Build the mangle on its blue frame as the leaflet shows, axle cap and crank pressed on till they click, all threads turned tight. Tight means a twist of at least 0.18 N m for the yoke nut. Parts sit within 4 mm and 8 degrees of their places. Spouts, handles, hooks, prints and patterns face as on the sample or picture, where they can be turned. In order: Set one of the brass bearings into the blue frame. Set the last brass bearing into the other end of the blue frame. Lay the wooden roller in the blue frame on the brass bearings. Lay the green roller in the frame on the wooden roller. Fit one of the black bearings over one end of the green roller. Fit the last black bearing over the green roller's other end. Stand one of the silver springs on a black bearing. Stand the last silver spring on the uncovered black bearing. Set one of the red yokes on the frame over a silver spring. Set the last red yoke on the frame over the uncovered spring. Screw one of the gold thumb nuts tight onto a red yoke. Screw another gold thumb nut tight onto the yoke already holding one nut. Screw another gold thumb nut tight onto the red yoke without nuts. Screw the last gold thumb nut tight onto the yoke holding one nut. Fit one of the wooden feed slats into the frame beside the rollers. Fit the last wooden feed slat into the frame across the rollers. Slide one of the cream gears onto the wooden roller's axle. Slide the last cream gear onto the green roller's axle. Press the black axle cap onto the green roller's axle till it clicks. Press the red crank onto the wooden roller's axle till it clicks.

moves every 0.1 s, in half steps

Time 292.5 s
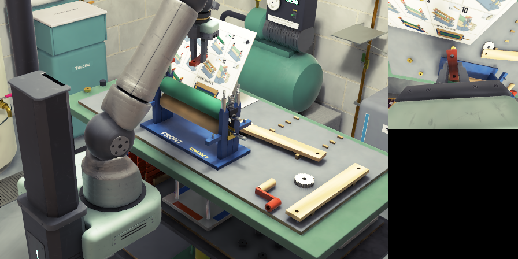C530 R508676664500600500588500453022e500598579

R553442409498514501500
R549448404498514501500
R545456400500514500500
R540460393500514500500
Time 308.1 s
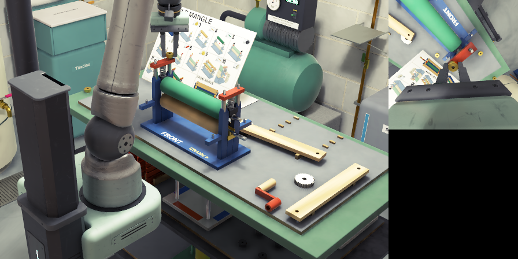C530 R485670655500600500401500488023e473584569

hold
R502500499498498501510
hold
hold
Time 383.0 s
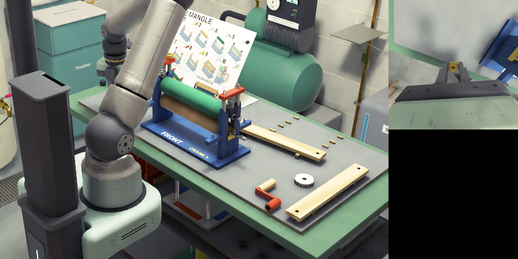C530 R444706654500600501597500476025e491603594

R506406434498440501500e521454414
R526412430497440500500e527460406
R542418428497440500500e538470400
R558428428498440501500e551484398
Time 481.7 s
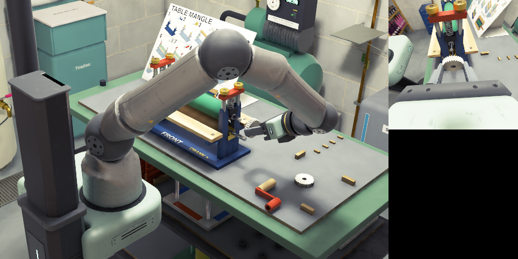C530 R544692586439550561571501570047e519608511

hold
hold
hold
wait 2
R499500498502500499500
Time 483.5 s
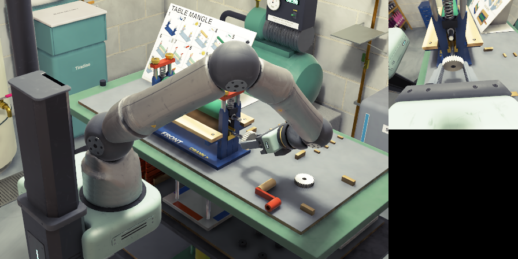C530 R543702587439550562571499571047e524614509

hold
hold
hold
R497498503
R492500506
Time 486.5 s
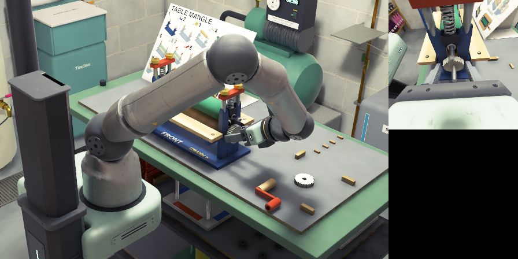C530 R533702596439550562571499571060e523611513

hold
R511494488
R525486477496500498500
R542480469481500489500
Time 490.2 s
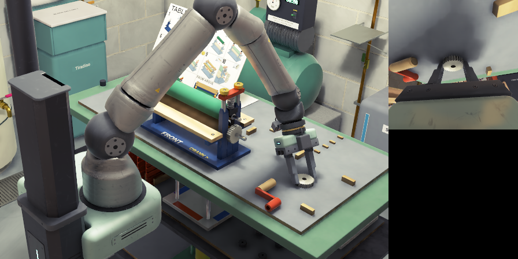C530 R580722570525587457587500550048e515603565

hold
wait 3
R497484503503498503500
R489466506508498509500
R468458515524498524500
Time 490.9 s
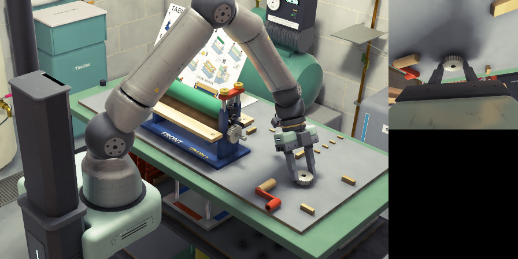C530 R579719571523588459586501550048e513600562

R449456523540496540500
R442450526548494547500
R440448530550492547500
R438446532553492544500
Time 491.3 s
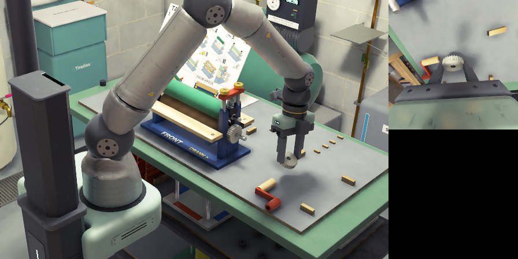C530 R569709575497599486583510555048e509594545

R438444532555492543500e497500420
R439442533555492543500
R441440532557494542500
R440438530558494541500
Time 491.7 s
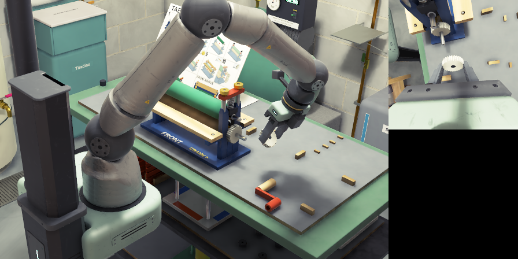C530 R553695583462588529575511565048e509595529

R443436528558494538500
R450442524552496533500
R458450521544498529500
R470464514532500521500
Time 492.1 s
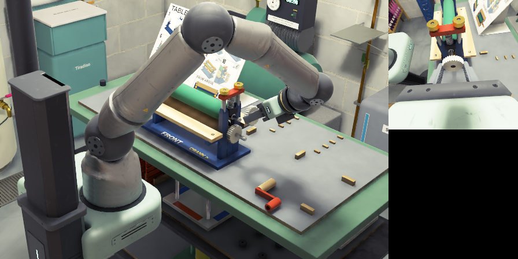C530 R542683588442560556571503570048e510598518

R481478508521500514500
R488490504511500507500
R498498501
hold
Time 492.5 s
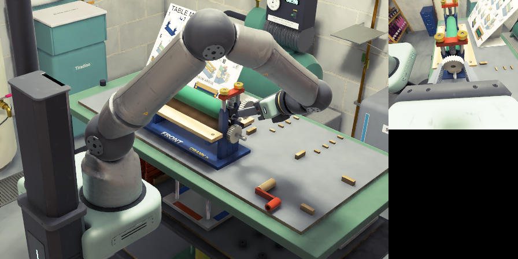C530 R540680589439550561571500570048e511600515

hold
R500500500
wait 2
R498514501
R498528504
R497536505
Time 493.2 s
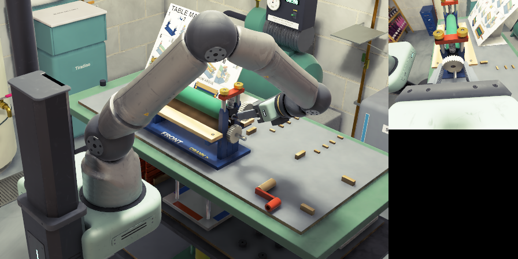C530 R539683590439550561571500570048e512601515

R495538507
R497532505
R497522503
R498510501
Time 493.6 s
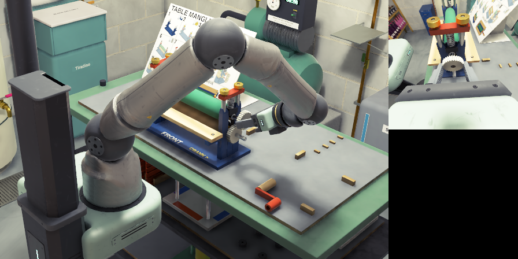C530 R539690591439550561571500570048e516604514

R500502500
hold
hold
R498500501
R497500505
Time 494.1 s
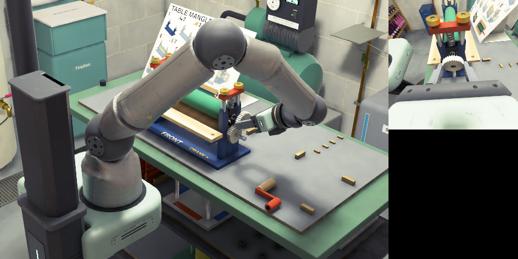C530 R538690591439550561571500570048e516604514

R493500508
R492500509
R491500508
R489498509
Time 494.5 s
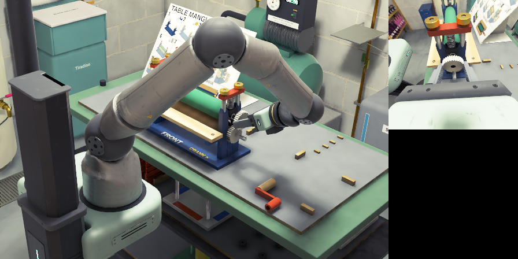C530 R537690593439551561571500570048e516604515

R490498510
R492498509
R500500500500500500500
hold
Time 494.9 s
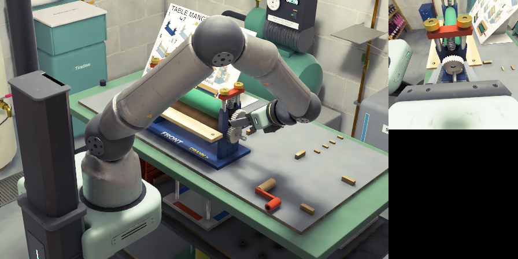C530 R536690594439551561571500571048e515603515

hold
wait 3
R500498500
R500498500503500500500
hold
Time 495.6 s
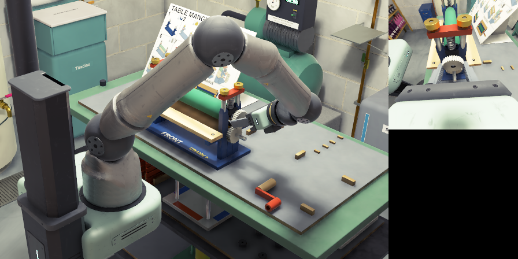C530 R536690594439551561571500570048e516603515

hold
hold
R503496497
R505494496
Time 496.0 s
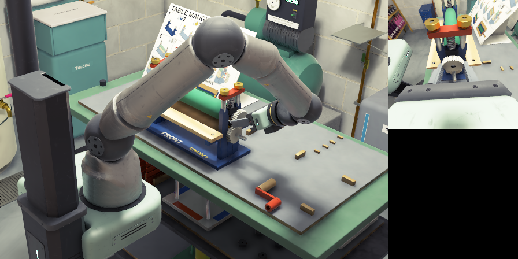C530 R536690594439550562571499570048e516604515

R502496499
R495498504
R491498508
R491498508
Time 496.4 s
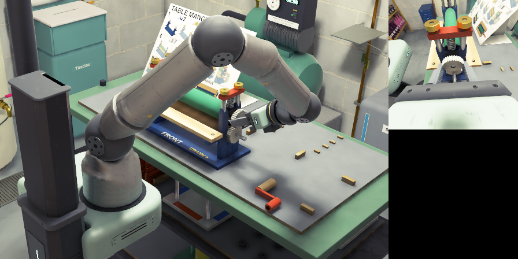C530 R535690594439550562571499570048e515603515

R492498509
R492498509
R491498508
R494498505
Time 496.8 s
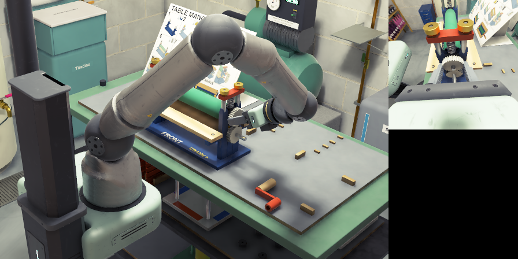C530 R533690596439550562571499570048e515603516

R498496501
hold
hold
R500498500500500500511
hold
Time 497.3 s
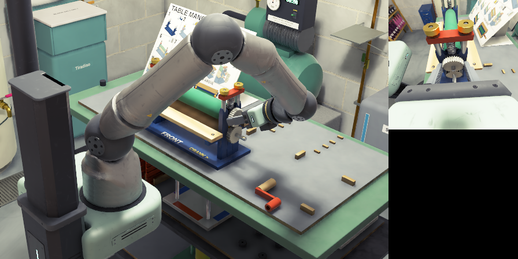C530 R533689596439551561571499570059e515602516

hold
hold
hold
hold
R513494487
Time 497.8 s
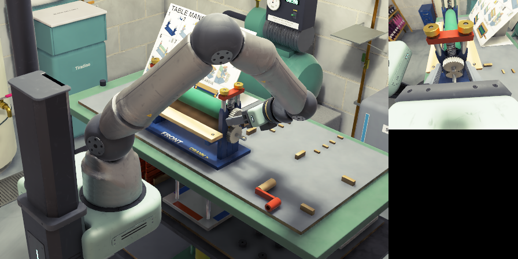C530 R533689596439551561571499570059e515602516

R528484477502498499500
R552472482504496489500
R575460494507494477500
R585450517511492466500
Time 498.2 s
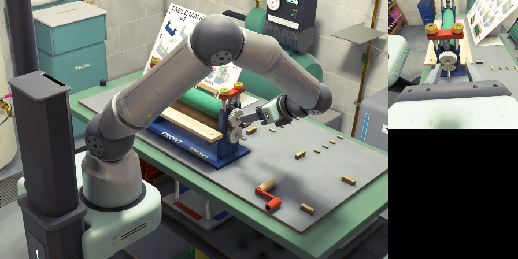C530 R545683593442554561569491572059e515603515

R582442542510490458500
R558444572509488457500
R528450593509486457500
R496462603509486457500
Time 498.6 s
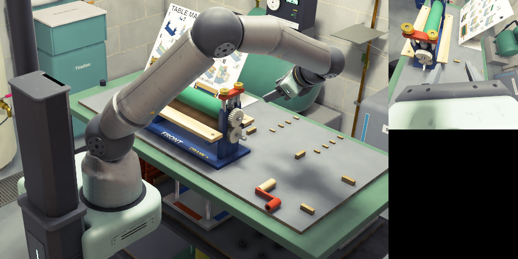C530 R557671607456566561554465577059e514600522

R470474606506486457500
R452484603505484458500
R442494600505484458500
R438500596502482458500
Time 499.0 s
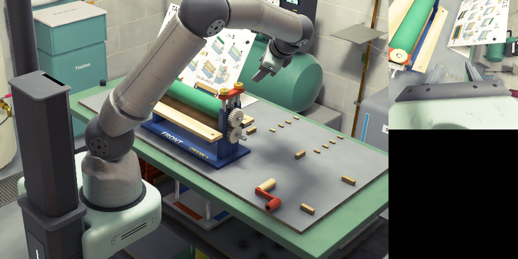C530 R548668630472575560530448580059e507593532

R433502592500482459500
R429506587499482460500
R427510584496480460500
R424514584496480460500
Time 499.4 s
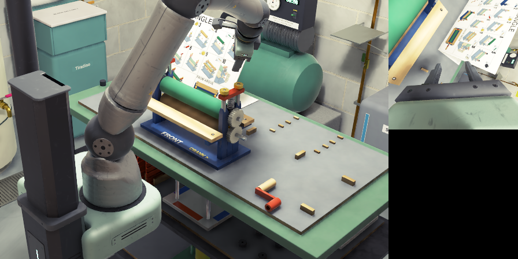C530 R532669650488582556500444583059e498588544

R421518581494480461500
R419518578492478461500
R418520576490478462500
R419522572490478462500
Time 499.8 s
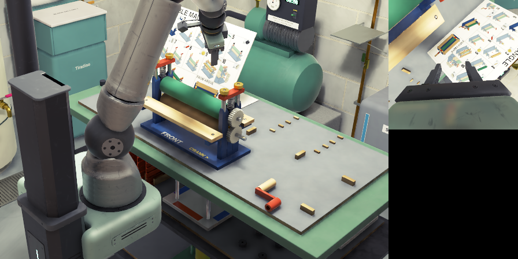C530 R514673668504586550470453583059e488586559

R420524569488478463500
R416526568487478464500
R413528567484478464500
R412532566482476465500
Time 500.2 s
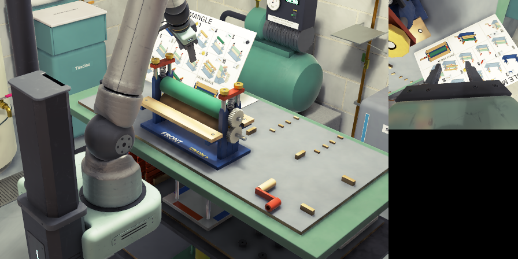C530 R496679683520588543446474580059e480588576

R410534564481476467500
R409536560483480470500
R407538559486484476500
R405542558492490486500
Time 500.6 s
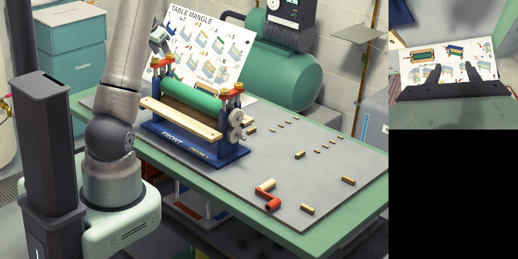C530 R476687696534587536430498572059e471597595

R407544557
R406546552
R405550551500500500500
R404552546
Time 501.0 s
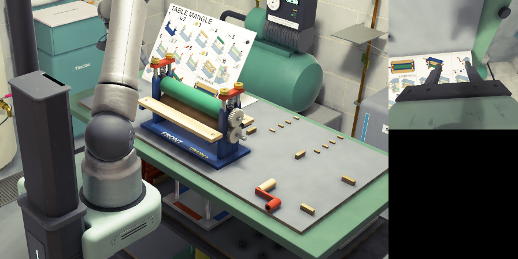C530 R455698708535587535429500571059e462609610

R404554543
R404556541
R408558538
R417556531
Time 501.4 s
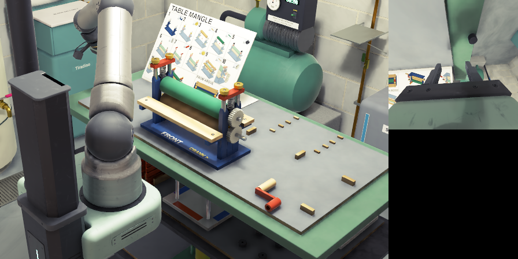C530 R436708716535587535429500571059e449624622

R429550523
R448536516
R468522511
R485510504
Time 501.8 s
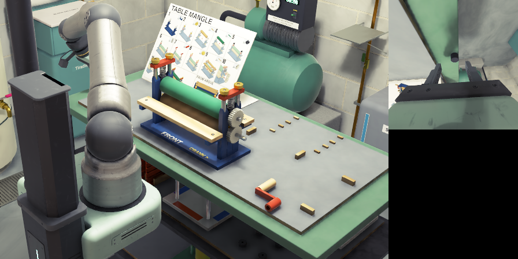C530 R421718721536587535429500571059e440634626

hold
R500498500
hold
hold
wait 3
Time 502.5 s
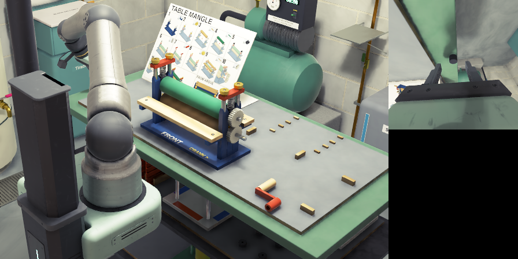C530 R421719721535587535429500571059e440635626

R503514503
R505528506
R506530508
R505522506
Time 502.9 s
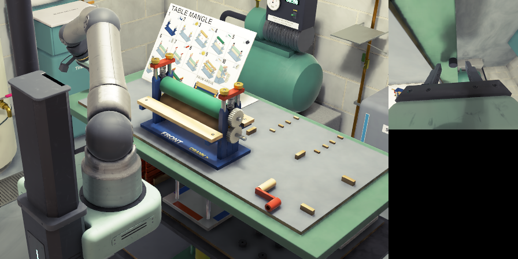C530 R422723722535587535429500571059e440638627

R503512503
hold
hold
R500500500500500500460
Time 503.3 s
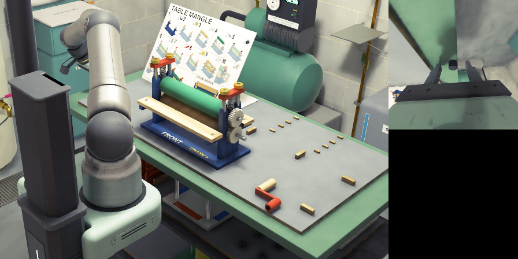C530 R422725722535587535429500571059e440639628

R501500502500500500460
R500500500500500500460
R500500500500500500479
hold
hold
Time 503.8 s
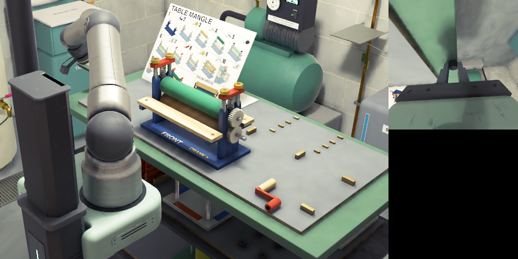C530 R422725723535587535429500571021e440639628

R509480498
R522458495
R551444487
R579440477
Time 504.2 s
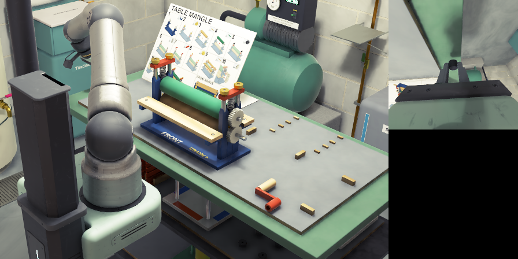C530 R428717721535586536429500571021e444632625

R596436469
R598438465
R598442462
R600446458
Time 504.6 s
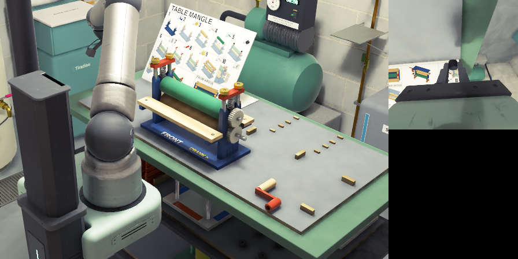C530 R449704714535586536429500570021e458615616

R599448454
R596452451500502500500
R597454448504504505500
R596456444506508511500
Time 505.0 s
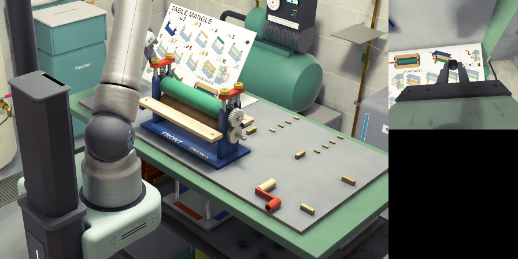C530 R471693703535586536430498571021e469602602

R593460441512516521500
R588464440518522532500
R590466436520524538500
R587468436518524539500
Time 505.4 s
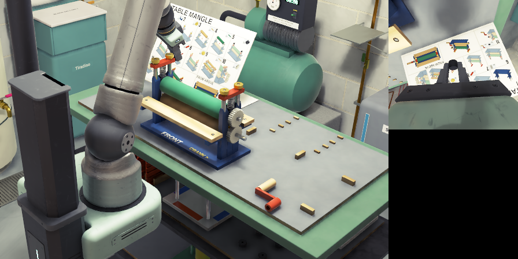C530 R492684690521588543445475579021e479592584

R583472434516524539500
R579476432514524537500
R576478432513524538500
R575480430510522538500
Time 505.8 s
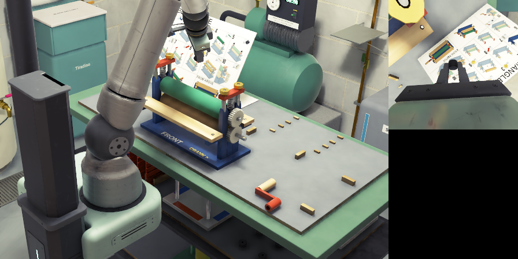C530 R509678675504586551471453583021e490588566

R577482423508522539500
R577484418508524542500
R575486412508524545500
R573488408505522545500
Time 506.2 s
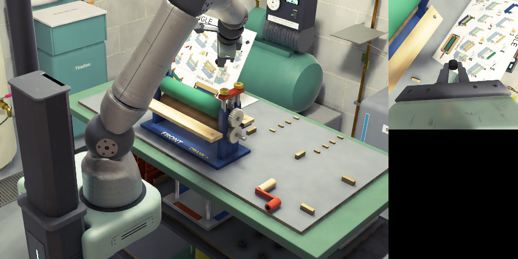C530 R526675657487581557502443582021e503590547

R570492405502522544500
R565496402499520547500
R560500398499520547500
R553504396496520547500
